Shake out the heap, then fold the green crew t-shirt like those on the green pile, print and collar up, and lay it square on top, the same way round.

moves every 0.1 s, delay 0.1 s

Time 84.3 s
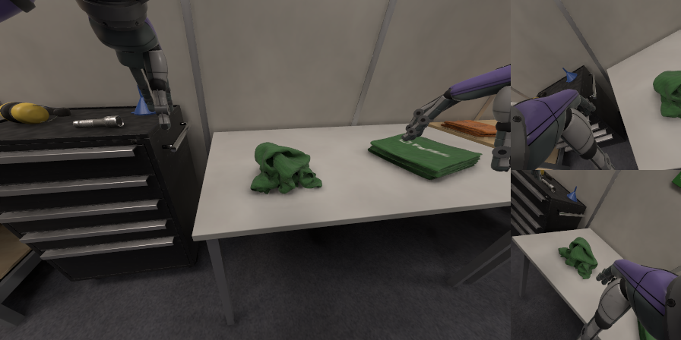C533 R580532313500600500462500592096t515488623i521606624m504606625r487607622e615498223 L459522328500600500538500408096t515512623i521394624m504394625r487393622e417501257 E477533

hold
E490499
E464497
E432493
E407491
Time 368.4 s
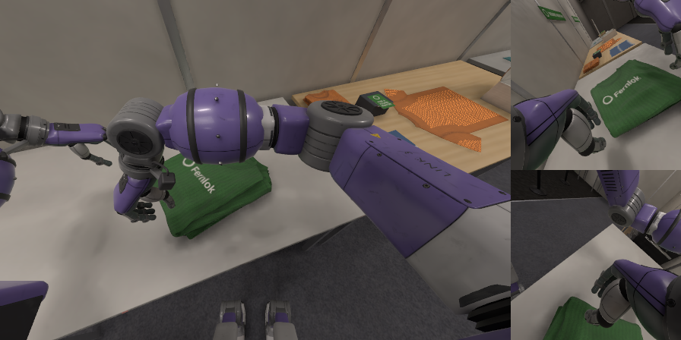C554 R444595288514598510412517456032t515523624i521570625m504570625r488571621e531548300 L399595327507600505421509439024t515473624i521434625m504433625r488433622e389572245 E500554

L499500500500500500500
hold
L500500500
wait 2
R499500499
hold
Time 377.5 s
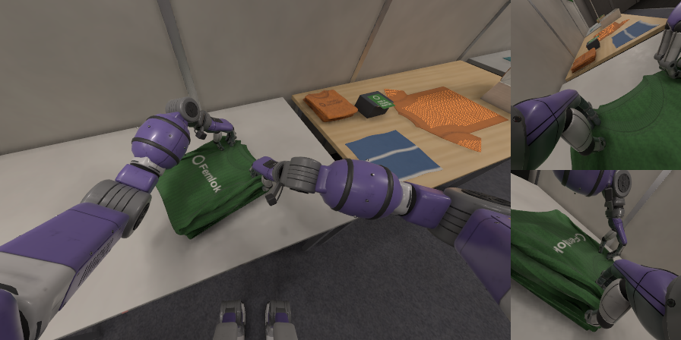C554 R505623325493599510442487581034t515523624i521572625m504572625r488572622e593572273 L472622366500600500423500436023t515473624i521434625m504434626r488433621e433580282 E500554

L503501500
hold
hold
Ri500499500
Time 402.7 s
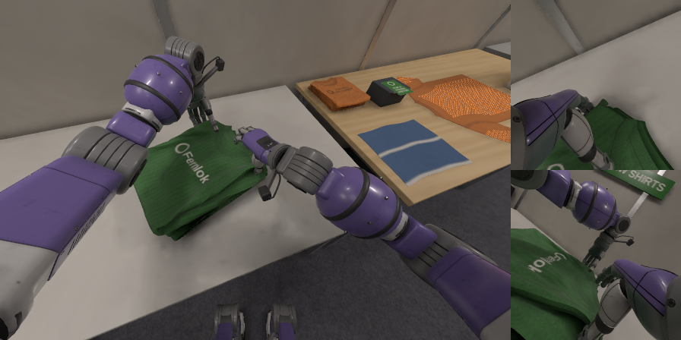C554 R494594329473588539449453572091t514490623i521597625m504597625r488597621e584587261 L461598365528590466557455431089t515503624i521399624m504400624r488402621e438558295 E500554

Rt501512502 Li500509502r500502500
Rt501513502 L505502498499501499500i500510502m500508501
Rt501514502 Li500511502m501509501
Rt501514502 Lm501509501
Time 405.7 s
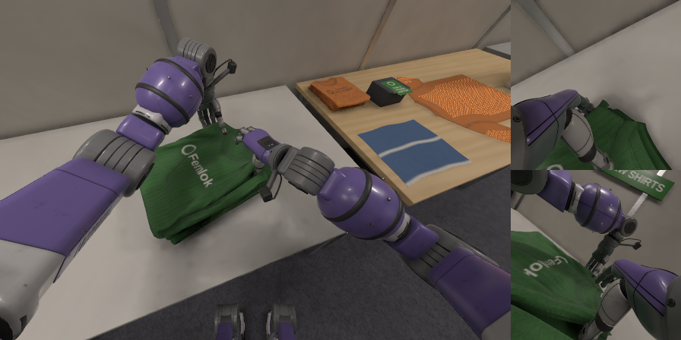C554 R495594328473588539450452572088t515494624i521597625m504597625r488597621e584587260 L468598363526589463552455427086t515503624i521403625m504402625r488402622e440560294 E500554

R500504501 L501496501i501505501
Rt499504500 L501494501
Rt500504500 L501494499
Rt500504500 L501495498i500502501e496498500
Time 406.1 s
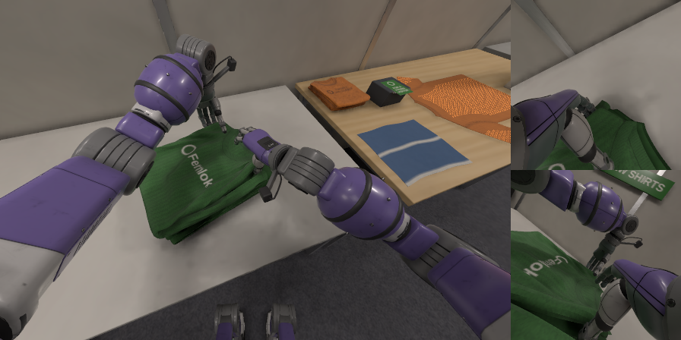C554 R495594328473588539449453572086t515496624i521597625m504597625r488597621e584587260 L469596363526589463551455427083t515503624i522406626m504404626r488402622e440559295 E500554

Rt500504500 L502497497i499501501e496499500
L503498496i499500500
Rt500504501 L503499495
L504500495i499500500m500501499
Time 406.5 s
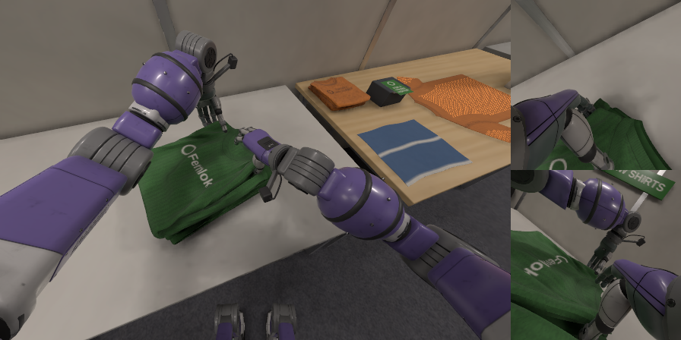C554 R495594328473588539449453572085t515497624i521597625m504597625r488597621e584587260 L470595361526589463551455427084t515503624i521405626m504404626r488402622e439559295 E500554

L504501495m500501499
L504502495
L503502496i500501500m500502500
L502502497
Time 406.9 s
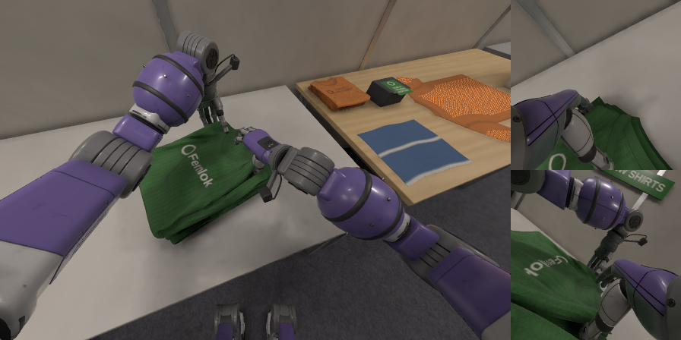C554 R495594328473588539449452572085t515497624i521597625m504597625r488597621e584587260 L471594359526590464551456426085t515503624i520404626m504403625r488402622e438561294 E500554

Li501501500
Lm500501501
Li501501500
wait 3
L501502498
L503502497
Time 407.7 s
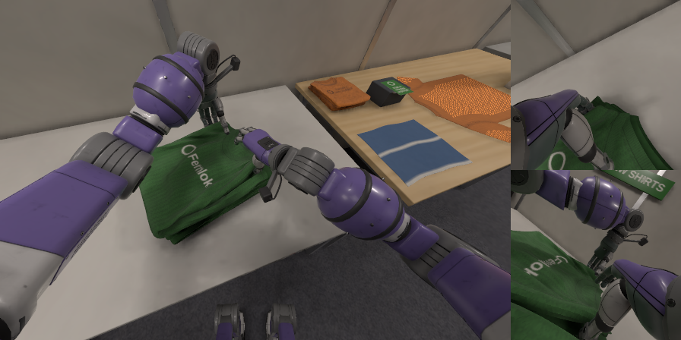C554 R495594328473588539449452572085t515497624i521597625m504597625r488597621e584587260 L471594359526590464551455427085t515503624i521404625m504404625r488402622e438561294 E500554

L504503495i499500500
L504503494i499500500
L504502493
Rt500502501 L505503493i500501500
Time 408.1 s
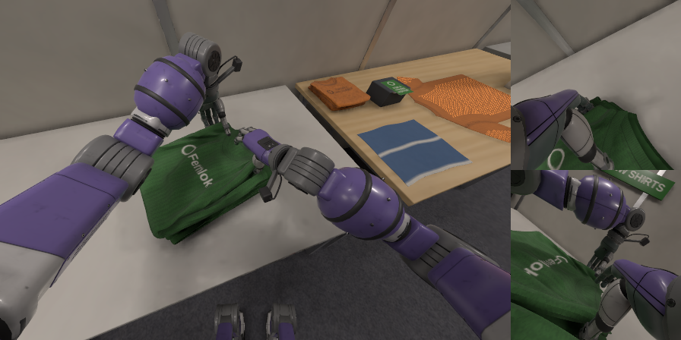C554 R495594328473588539449452572085t515497624i521597625m504597625r488597621e584587260 L473594357526590464551456426085t515503624i521403625m504404625r488402622e438562293 E500554

L505503493m500500501
L505503493m500500501
Rt500502500 L504503494i501502501m500501500
L503503496m500501500
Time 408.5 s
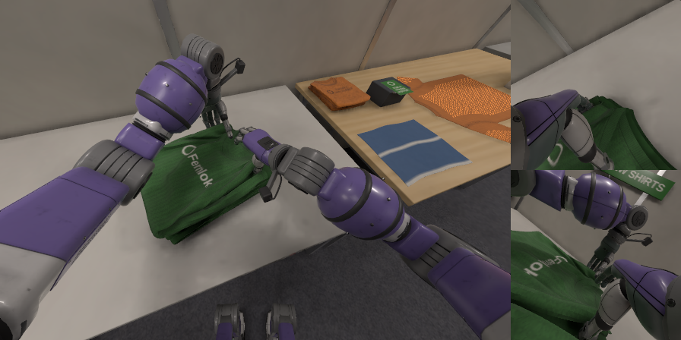C554 R495594328473588539449452572085t515497625i521597625m504597625r488597621e584587260 L475594354525590464551456426086t515503624i521402625m504402626r488402622e438564292 E500554

L502503498
Lm500501500
L501503499i500502500
hold
Li500502500
Rt500502500
R500501501 L500501500
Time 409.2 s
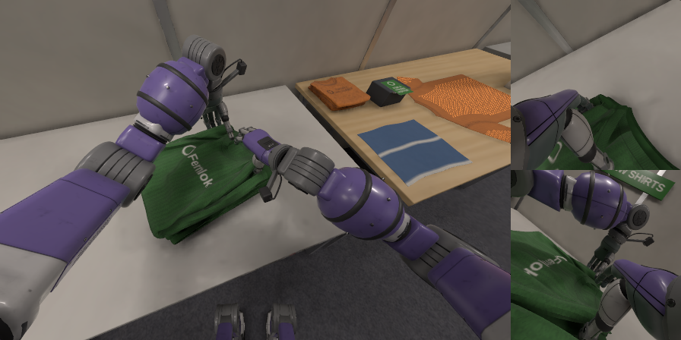C554 R495594328473588539449452572085t515497624i521597625m504597625r488597621e584587260 L475595353525590464551456426085t515503624i521403625m504403625r488402622e438565292 E500554

R501493500 L500492501
R503483497 L497483503
R512476487500499500500t500501500 L488476513500500500500
R521474478498498499500t500499500 L478474521502500501500i500499500
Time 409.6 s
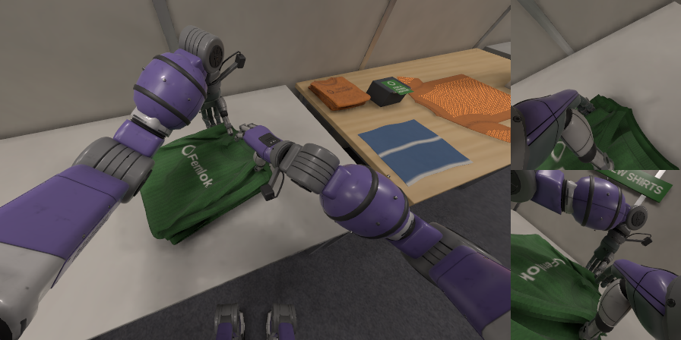C554 R496589327473588539450452572083t515498624i521597625m504597625r488597621e585586261 L474590354526589463551455427084t515503624i521405625m504404625r488402622e438563292 E500554

R526470482495496496500t500498500 L471469515505500504500m500499500
R525468492493494494500 L468468503508500505500
R522472500493492494500 L467473495508505505500e468493493
R519480505493492494500 L467480491507510504500e460491489
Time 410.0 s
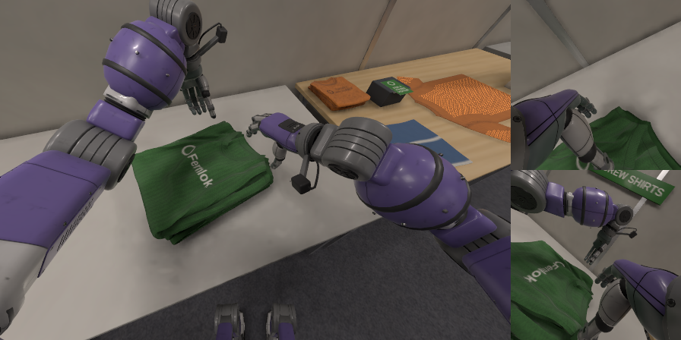C554 R506577321476592531442460571085t515497624i521597625m504597625r488597621e595576263 L462577359521593471553464423085t515503624i521404625m504403625r488402622e433555295 E500554

R519486508494492495500 L468485489506514502500e455489486
R519489508495492495500 L468488489505515501500e455487483
R518491508496492495500 L467490488504515501500e458488480
R518491509496492495500 L466490488505516501500e462491478
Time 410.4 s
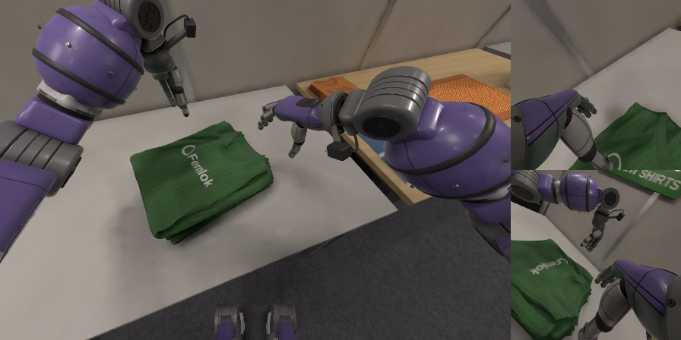C554 R515571324481596520430472565085t515497624i521597625m504597625r488597621e603562267 L445570354511597477534474410085t515503624i521404625m504403625r488402622e410550287 E500554

R517493508496492496500 L467492488505516501500
R517494508496492496500 L466492488505516502500
R516495508496492495500 L467494487505515502500
R514495507496493495500 L468495488505515501500
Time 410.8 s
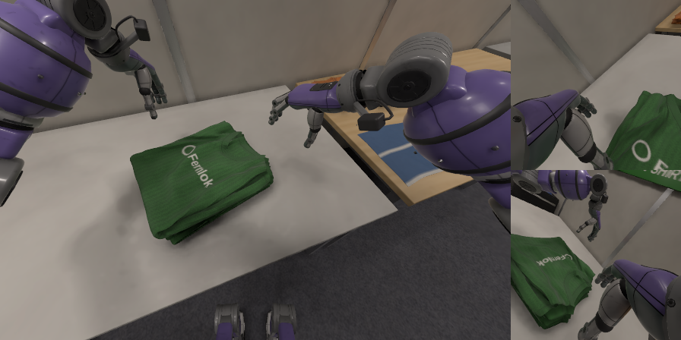C554 R522569327484598513422479559085t515497624i521597625m504597625r488597621e605558268 L433567350504598482515482403085t515503624i521404625m504403625r488402622e400549279 E500554

R512496506496493496500 L470496488504516501500
R512496506497494496500 L471496488504516500500
R511495506498495496500 L473497486503516499500
R511496506498495496500 L473497484503516499500
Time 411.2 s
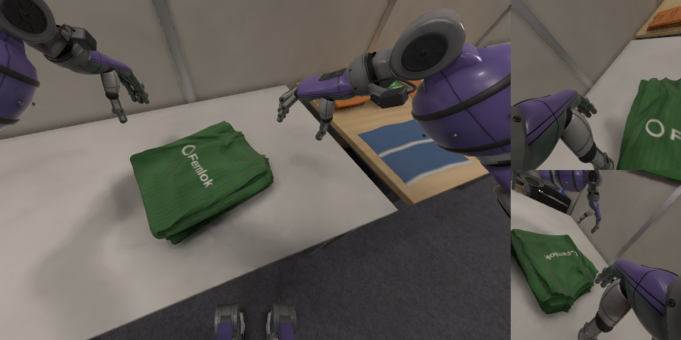C554 R528567329489599507415487552085t515497624i521597625m504597625r488597621e604554271 L420566345499599488492488401085t515503624i521404625m504403625r488402622e390548267 E500554

R510496506498495497500 L475497481503516499500
R509496506498495497500 L477498479503516499500
R508496505499496497500 L479498477502516499500
R508497505499496497500 L479498475502516498500
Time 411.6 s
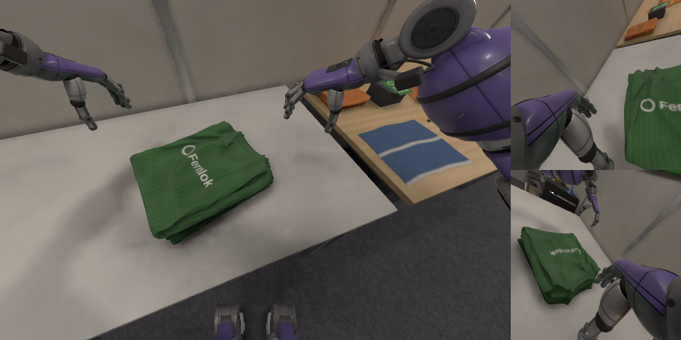C554 R532565331493600504411492545085t515497624i521597625m504597625r488597621e603552273 L410565337498600493468493405085t515503624i521404625m504403625r488402622e382545255 E500554

R508497505499495497500 L480499474502517498500
R507498505499495497500 L481499473503517499500
R506498505498495497500 L482499471503516499500
R506499504498496497500 L485499472502515499500
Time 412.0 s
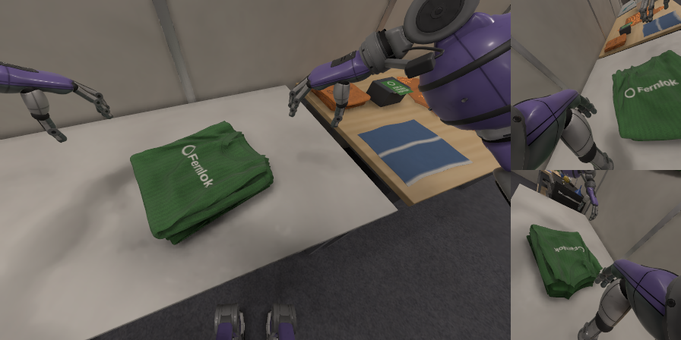C554 R536564334498600501408497538085t515497624i521597625m504597625r488597621e602550276 L400564324499600498443498418085t515503624i521404625m504403625r488402622e375533236 E500554

R504499503499497498500 L489499478501512499500
R502500503500498498500 L492499485501508499500
R501500502500499499500 L495500492501504499500
hold
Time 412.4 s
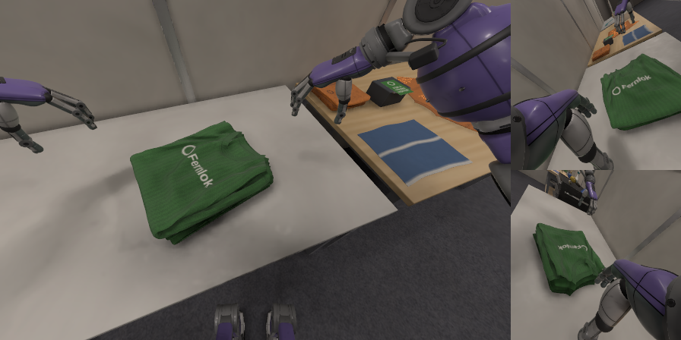C554 R537564335500600501406500535085t515497624i521597625m504597625r488597621e601549277 L397563317500600500433500426085t515503624i521404625m504403625r488402622e374522228 E500554

hold
hold
R499501499500501501500t500505500i500495500m500494500r500494500 L503501505499497500500t500494500i500505500m500505500r500506500
R497502499501502502500t500511500i500489500m500488500r500489500 L507501511498493501500t500488500i500511500m500511500r500511500
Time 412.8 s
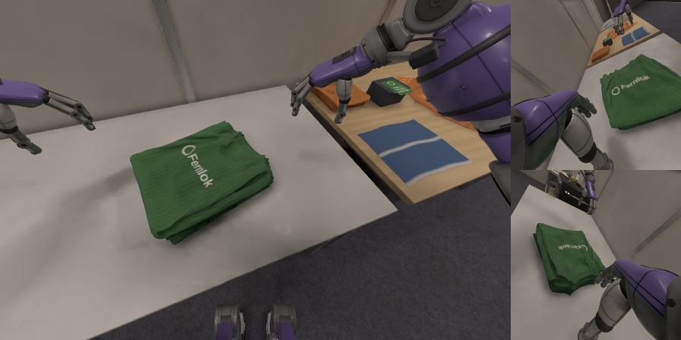C554 R537563335500600500406500535085t515497624i521597626m504597625r488597621e601549278 L397563317500600500433500426085t515503624i521404625m504403625r488403622e374520228 E500554

R495503498501504503500t500511500i500489500m500488500r500488500 L511502516497489501500t500488500i500512500m500512500r500512500
R493503498502505503500t500511500i500489500m500488500r500488500e505502494 L513502519497486501500t500488500i500511500m500512500r500512500e504539526
R492504497502505504500t500511500i500490500m500495500r500495500 L516503520496484501500t500499500i500501500m500501500r500506500e507533528
R491505497502505504500t500503500i500495500m500495500r500495500 L519503520496484502500t500491500i500505500m500502500r500505500e509527530
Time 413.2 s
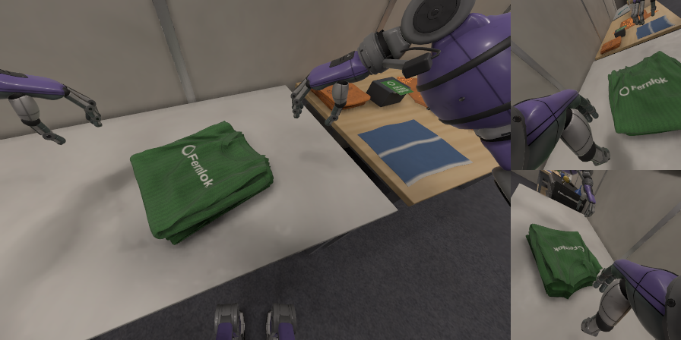C554 R534565334496600503409495540056t515510625i521582626m504582625r488582622e602550276 L401564324499600496447496415056t515489624i521418626m504418625r488418622e374534235 E500554

R490505497502505504500t500503500i500496500m500496500r500496500 L521504520497484502500t500499500i500502500m500503500r500502500
R489506497502505504500t500499500i500499500m500500501 L522505519497484502500t500496500i500505500m500505500r500503500
R489505497502505504500t500507499i500495499m500499500 L524504517497484501500t500498500i500503500m500505500
R488506497502505504500t500501500i500499500m500498500 L525505516497484501500t501488498i500507499m500503499r500502500
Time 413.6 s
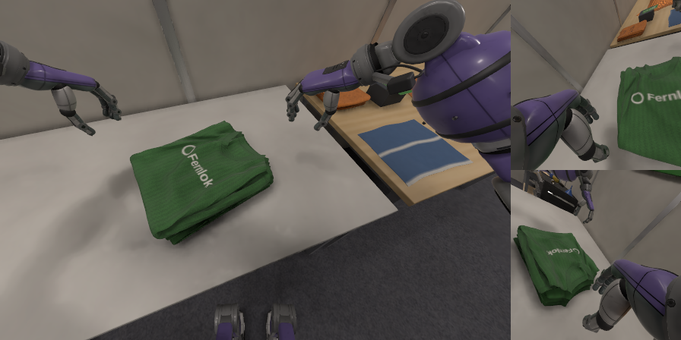C554 R529567333490599507413488548047t515515624i521577625m504579626r488578622e603553273 L412566332499599489472490405048t515485624i521422626m504421625r488422622e380545251 E500554

R487506496502505504500t500504500i500498500 L527506515497484502500t500499500i500501500m500502500
R487507497502505504500t500499500i500502500m500499500 L527506514497485502500
R487507497502505504500i500501500 L529506513497485501500
R485507497502505505500t500499500 L531507513496484501500
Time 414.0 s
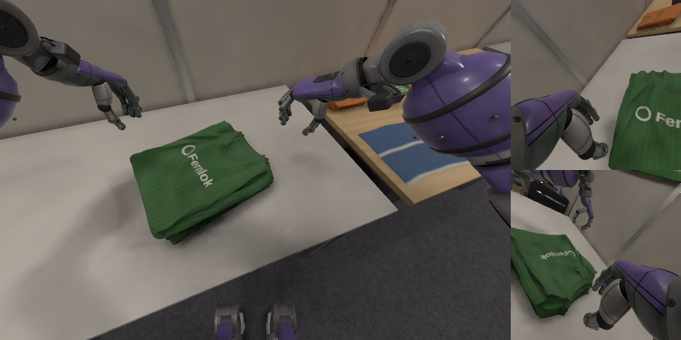C554 R523570331485598510418482554045t515517624i521577625m504577625r488578622e603557271 L423569338500599484495484401045t515483624i521423626m504423625r488423622e388549264 E500554

R484508497504506505500 L533508512495485500500
R483508497505508505500 L536508510494486499500
R481508498505509505500 L540508508493486498500
R478509498505509506500 L544509507493485498500e527496528
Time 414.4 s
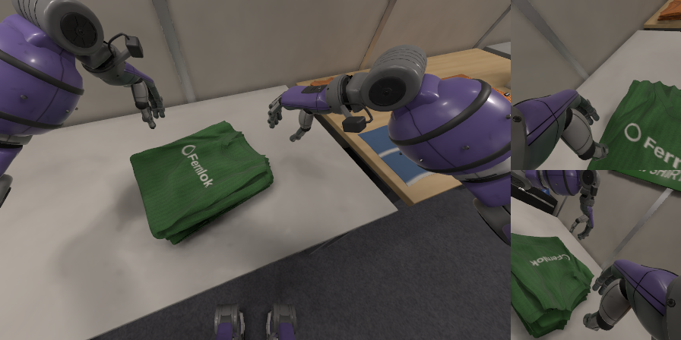C554 R516573331480596518426473561045t515517624i521577625m504577625r488578622e601562270 L439572342506597476516475404045t515484624i521423626m504423625r488423622e400553277 E500554

R476510499505508506500 L546510507493485498500e523486525
R476510499505508505500 L546511506493486498500e523483524
R477511498505509505500 L544513506493486498500e525485523
R478513498505509505500 L542515507494486498500e529492521
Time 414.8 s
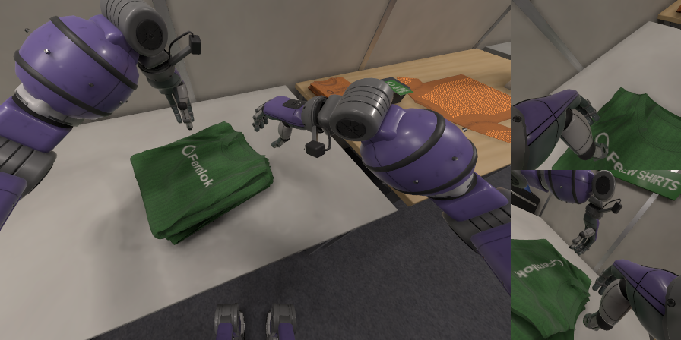C554 R507577331475593527435464567045t515517624i521577625m504577625r488578622e596569269 L457576345513594469533466412045t515484624i521423626m504423625r488423622e408548285 E500554

R478515497505508505500 L540517508494486497500e530496518
R480518496505508505500 L535520509494487497500e529498515
R483526495505507504500 L528526511496490498500
R486533494504505502500 L523533511497493498500
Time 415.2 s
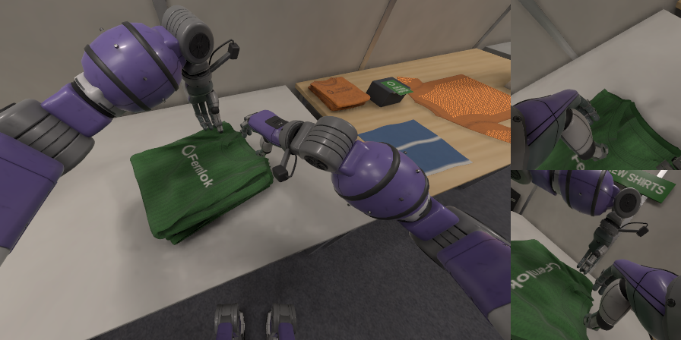C554 R497586329472589537448453571045t515517624i521577625m504577625r488578622e586583264 L474586349524590463549456425045t515484624i521423626m504423625r488423622e423546294 E500554

R491531496 L514531507
R496523499 L505523503
R499512500 L501512501
R500505500
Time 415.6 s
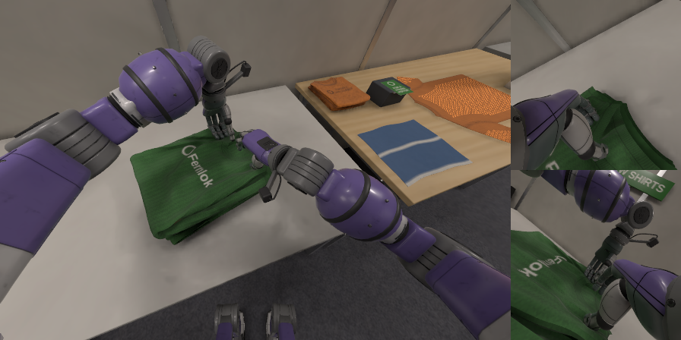C554 R494596328473588540449452572045t515517624i521577625m504577625r488578622e583588259 L478596351526589463551455427045t515484624i521423626m504424625r488423622e428551295 E500554

L500500500
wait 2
Lm500499500
hold
R501500501
hold
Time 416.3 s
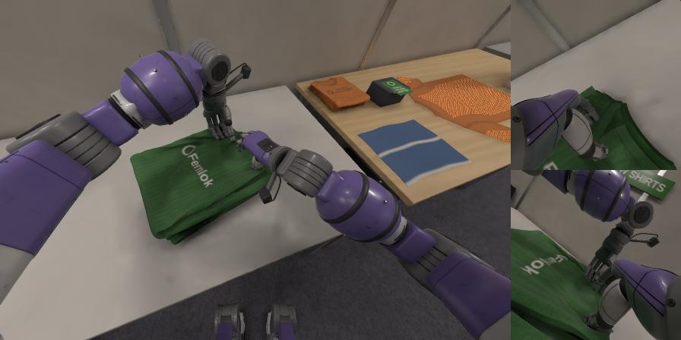C554 R494596329473588539449452572045t515517624i521577625m504577625r488578622e584588259 L478596351526589463551455427045t515484624i521423626m504424625r488423622e427551295 E500554

hold
Rt499500500
hold
L500501500
R500501500 L500502501m500498500
R500502500 L500502502
L499501503
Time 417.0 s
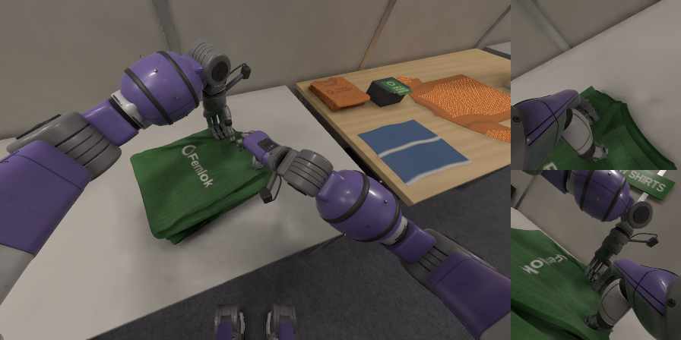C554 R495596329473588540449452572045t515517624i521577625m504577625r488578622e584588259 L478596351526589463551455427046t515484625i521423626m504423625r488423622e428551295 E500554

R501501499 L498500504
R502500499 L498500505
Rt500499500 L498501507500499500500
R502500500 L498500507
